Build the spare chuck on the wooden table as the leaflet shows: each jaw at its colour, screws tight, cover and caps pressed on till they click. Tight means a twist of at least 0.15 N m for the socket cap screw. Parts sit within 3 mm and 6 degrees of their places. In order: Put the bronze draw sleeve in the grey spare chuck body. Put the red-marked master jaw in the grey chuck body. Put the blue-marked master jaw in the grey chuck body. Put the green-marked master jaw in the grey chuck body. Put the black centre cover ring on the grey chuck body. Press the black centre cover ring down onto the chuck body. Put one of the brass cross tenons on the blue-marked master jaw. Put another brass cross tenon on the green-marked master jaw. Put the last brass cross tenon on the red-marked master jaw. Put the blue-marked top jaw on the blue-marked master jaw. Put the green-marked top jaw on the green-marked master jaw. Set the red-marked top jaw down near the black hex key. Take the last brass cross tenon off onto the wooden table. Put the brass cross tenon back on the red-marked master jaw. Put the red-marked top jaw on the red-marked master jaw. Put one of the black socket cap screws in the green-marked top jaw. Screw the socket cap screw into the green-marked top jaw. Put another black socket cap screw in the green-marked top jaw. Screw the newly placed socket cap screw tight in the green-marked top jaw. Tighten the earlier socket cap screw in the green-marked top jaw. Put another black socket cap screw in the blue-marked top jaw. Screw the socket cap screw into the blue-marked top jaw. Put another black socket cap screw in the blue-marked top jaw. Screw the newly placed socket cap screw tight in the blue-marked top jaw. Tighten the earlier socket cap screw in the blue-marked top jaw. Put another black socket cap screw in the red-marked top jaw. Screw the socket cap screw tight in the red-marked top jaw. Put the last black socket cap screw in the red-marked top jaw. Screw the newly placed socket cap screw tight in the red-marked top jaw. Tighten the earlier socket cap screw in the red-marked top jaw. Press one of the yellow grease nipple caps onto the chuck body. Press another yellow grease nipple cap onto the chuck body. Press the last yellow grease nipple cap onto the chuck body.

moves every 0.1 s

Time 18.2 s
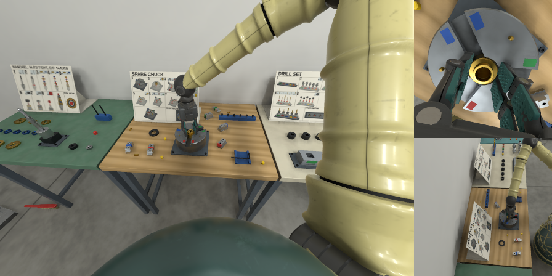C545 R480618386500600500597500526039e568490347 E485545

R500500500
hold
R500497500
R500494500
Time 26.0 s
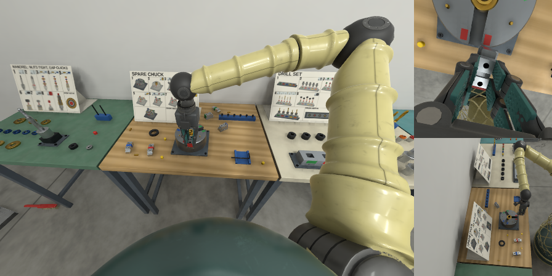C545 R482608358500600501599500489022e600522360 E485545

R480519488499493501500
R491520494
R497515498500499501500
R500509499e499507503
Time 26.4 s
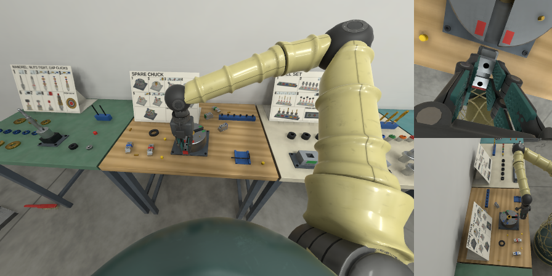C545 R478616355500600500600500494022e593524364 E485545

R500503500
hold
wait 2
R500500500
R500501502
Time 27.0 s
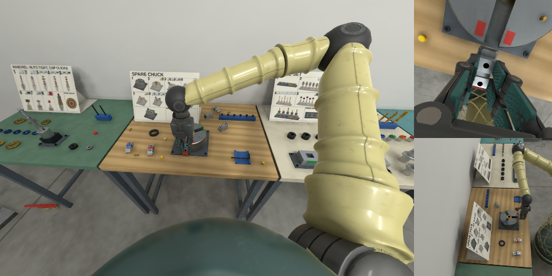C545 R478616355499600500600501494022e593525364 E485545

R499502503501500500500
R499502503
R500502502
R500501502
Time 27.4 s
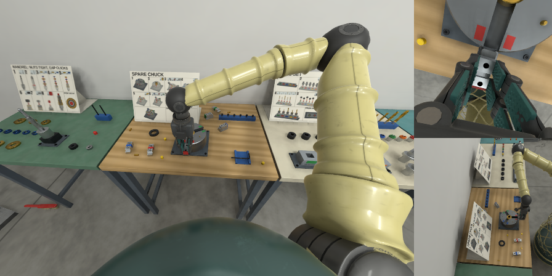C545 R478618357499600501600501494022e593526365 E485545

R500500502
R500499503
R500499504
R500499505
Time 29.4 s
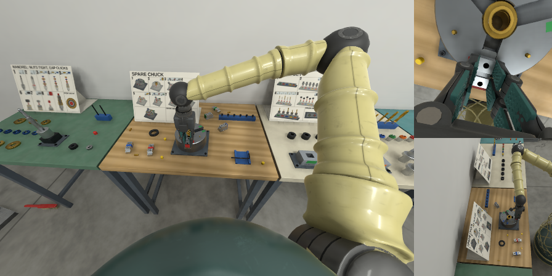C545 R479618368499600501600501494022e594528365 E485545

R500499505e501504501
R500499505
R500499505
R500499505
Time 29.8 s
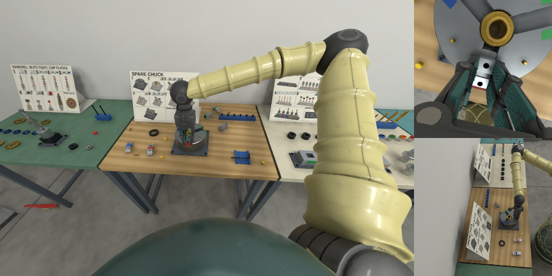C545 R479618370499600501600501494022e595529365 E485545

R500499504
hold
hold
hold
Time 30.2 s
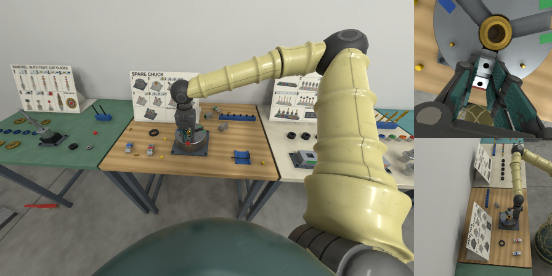C545 R479618371499600501600501494022e595529365 E485545

R499500500500500500514
hold
hold
hold
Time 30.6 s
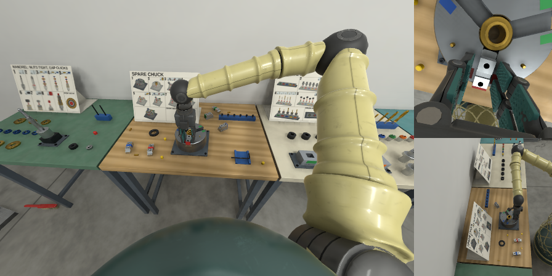C545 R479618372499600501600501494036e594529365 E485545

R501498500
R501494500499501499500
R504490503499503499500
R511487511500507499500e511498495
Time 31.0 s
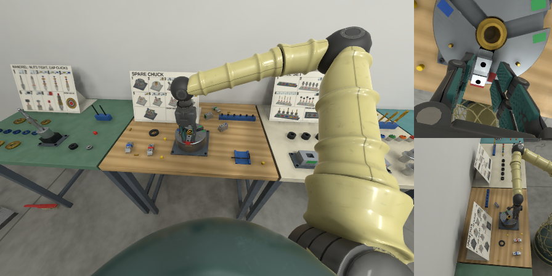C545 R480615372500600500600500491036e595527365 E485545

R522489520500512500505
R532494528500517500500
R537498533500520500508e530505488
R538498535500521500500e531508488
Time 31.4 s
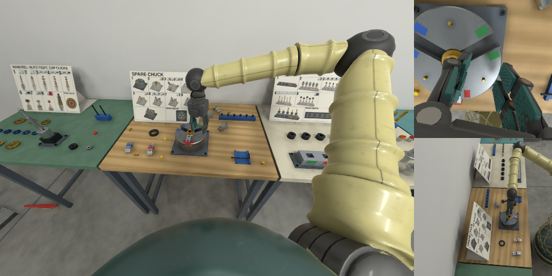C545 R492612384500600500595500468044e606528360 E485545

R538501535500521500503e528508489
R538504534501521499500e524507490
R537510533501522499500e521509491
R535516533501521500500e520511492
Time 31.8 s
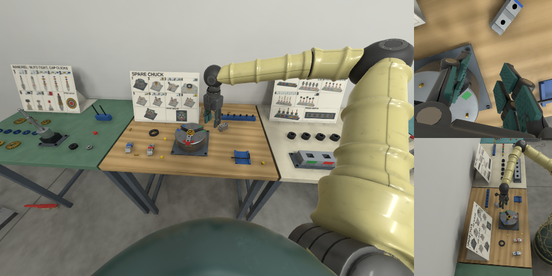C545 R511615400500600500577500436047e618532356 E485545

R535520532500521500500e515512495
R533521529500520499500e513511496
R527518524501517499500e510510497
R518512517501512500500
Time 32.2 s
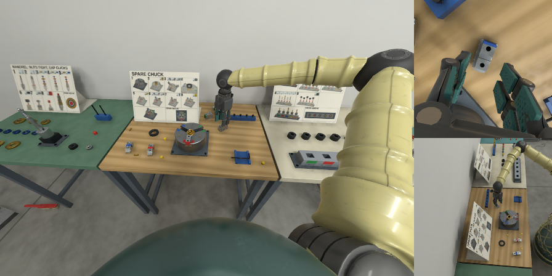C545 R524624412500600499557499418047e624537354 E485545

R510507510501507500500
hold
R500500500
hold
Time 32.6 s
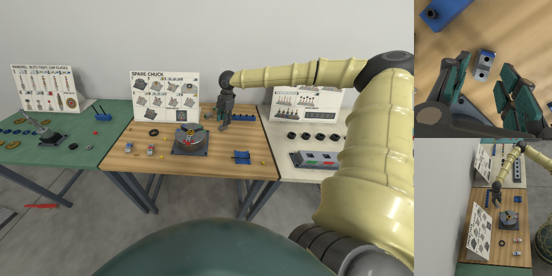C545 R526625414500600500553500415047e625538353 E485545

hold
R500504499500499500494
R500508499500499500489
R500512499500499500500
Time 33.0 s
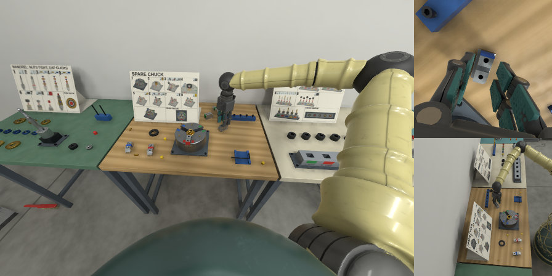C545 R526627414500600500554500416036e625539354 E485545

R500514499500499500500
R499511500
R499506500
R499503500
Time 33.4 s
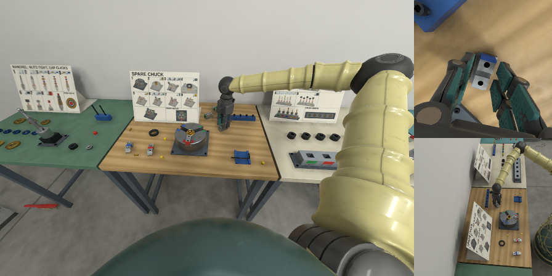C545 R526632414500600500555500416036e624540354 E485545

R500501499e502504500
hold
hold
hold
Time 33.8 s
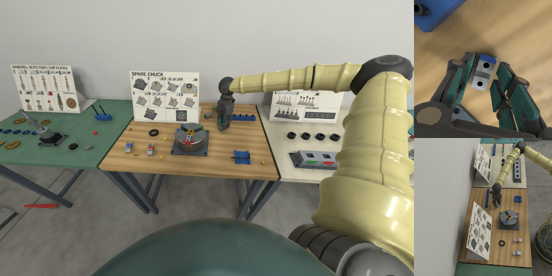C545 R526632414500600500555500416036e625541354 E485545

R499499500500500500474
hold
hold
hold
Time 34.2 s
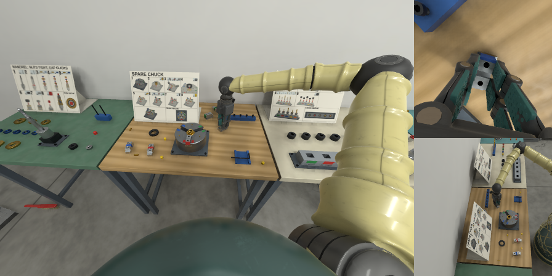C545 R526632414500600500555500416022e625541354 E485545

hold
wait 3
R499496499500499500500
R498491499500497500500
R493480499500491500500
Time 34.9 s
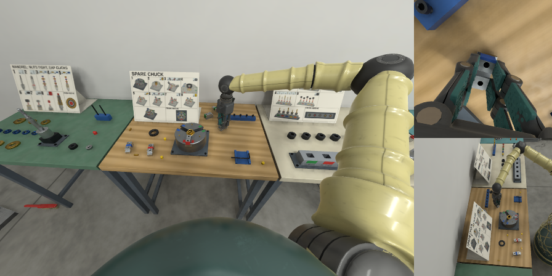C545 R526630413500600500558500418022e625540354 E485545

R486470497500483499500e493489501
R475465496500475499500e487489505
R466467494500470500500e479488509
R460470493500467500500e475488511
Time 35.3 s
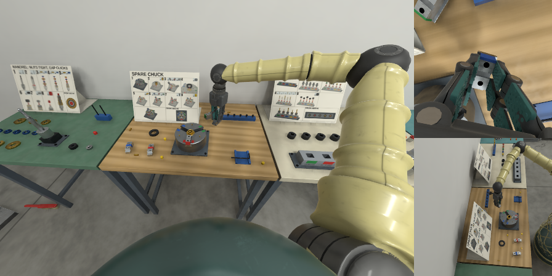C545 R514616412500600500585500447022e619536356 E485545

R457473493500466500500e471489513
R455476493500466500500e468491514
R454480492500466500500e467493514
R452487491500466500500e464496515
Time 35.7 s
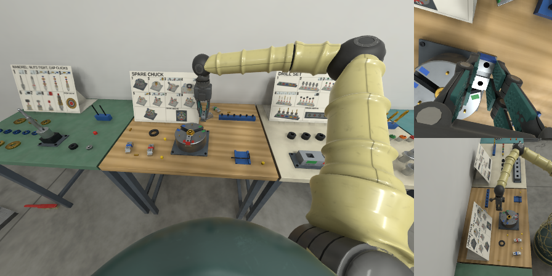C545 R495607409500600500600500496022e605532362 E485545

R451493491500466500500e462500516
R450498491500466500500e461503516
R450499492500466500500e460504515
R450500492500466500500e459505514
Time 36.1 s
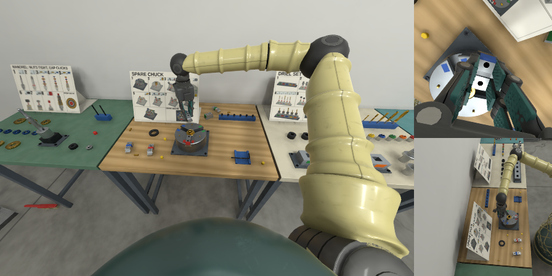C545 R473606405501600500588499547022e588532369 E485545

R452502492500466501500e460505512
R458507492500469501500e465508510
R467514494500474500500e471512509
R479519496500482500500e482513507
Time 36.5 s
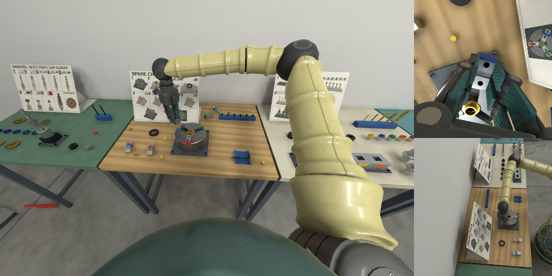C545 R456610402501600500560500580022e572536374 E485545

R489520498500490501500e491511505
R497514499500496501500e498508503
R500508499
hold
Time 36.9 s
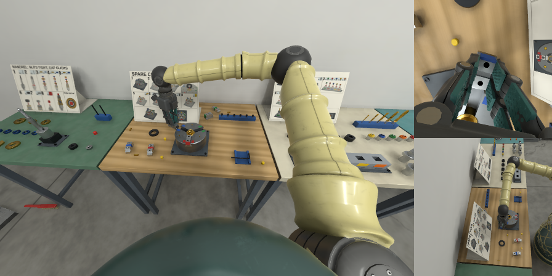C545 R454617402500600500555500583022e569540375 E485545

hold
hold
hold
R501499500
R502500499
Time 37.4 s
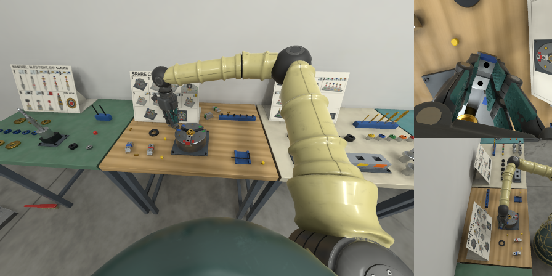C545 R455617402500600500556500583022e569540375 E485545

R504500499
R505500499500500501500
R504500499
R502501499
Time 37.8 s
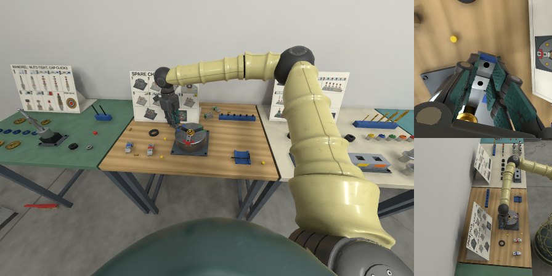C545 R456617402499600500556501583022e571540375 E485545

R501502499
R502501498
R503499497
R504499497
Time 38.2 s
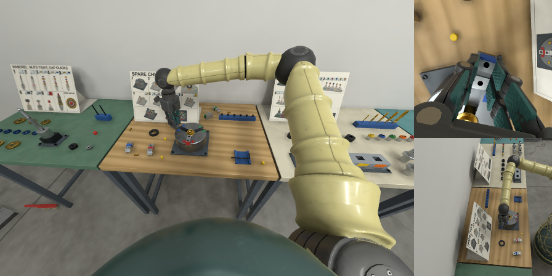C545 R457618401499600500556501583022e572540375 E485545

R504499497
R504498497
R505498496
R505499496
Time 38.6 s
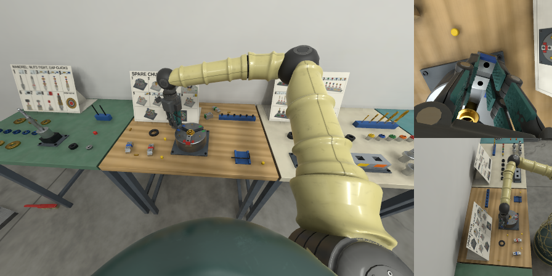C545 R459618400499600500556501583022e575539374 E485545

R505499497
R504499497
R504499497e505503500
R505498497
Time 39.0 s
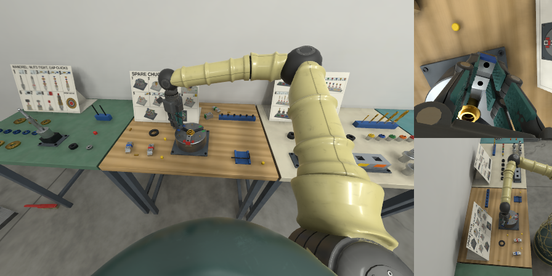C545 R461618399499600500556501583022e577540374 E485545

R505499497
R504499496
R504499496
R505499497
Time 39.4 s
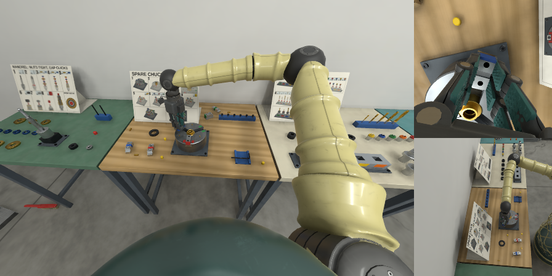C545 R463618397499600500555501583022e579540374 E485545

R505498497
R505498497
R504499497
R504499496
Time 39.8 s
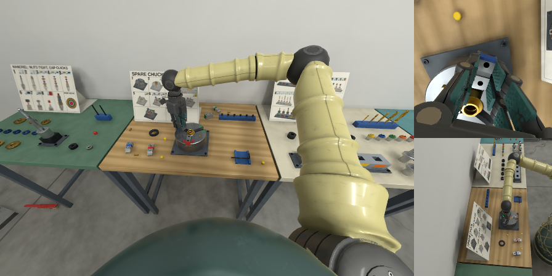C545 R466618396499600500556501583022e581539373 E485545

R505499496
R504499497
R504499497
R504499497
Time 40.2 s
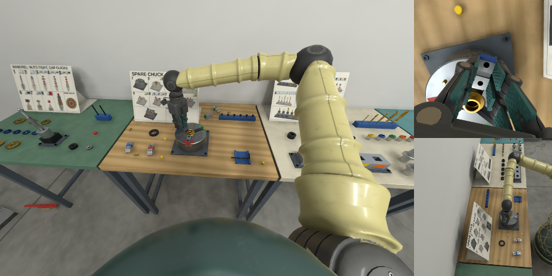C545 R468618394499600500556501583022e583539372 E485545

R505499496
R504499497
hold
hold
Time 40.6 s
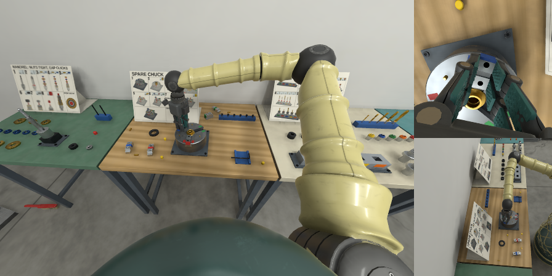C545 R469618394499600499556501583022e585539372 E485545

R500500500500500500514
Re501504501
hold
hold
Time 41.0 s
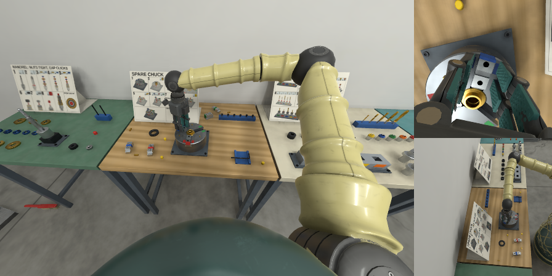C545 R469618394499600499556501583036e585540372 E485545

hold
R500496499501500499500
R501493500501501499500
R504489505500506499500
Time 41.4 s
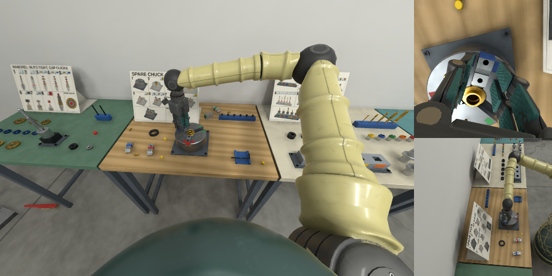C545 R469616394500600500557500582036e585538372 E485545

R510487512500513500503
R518488520500522500500e514497495
R525491525500529500506e517498494
R528494530500533500500e518496493
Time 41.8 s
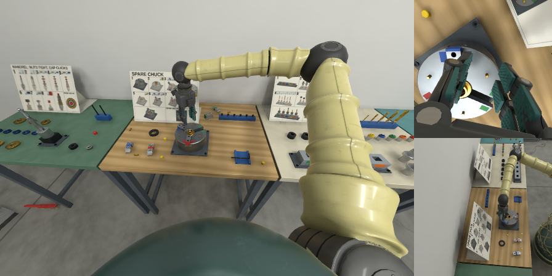C545 R478611403500600500582500557042e590536370 E485545

R528495531500535500500e516496493
R529495531500536500500e514497494
R529495531501535500504e514497494
R530495531501535500500e513497494
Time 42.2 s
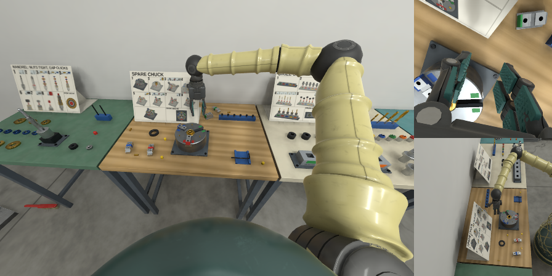C545 R491610417500600500600500506046e597535367 E485545

R529496531500535500500e510497495
R528502531500535500500e508498496
R528508530501534499500e507502498
R527517530501534499500e506507500
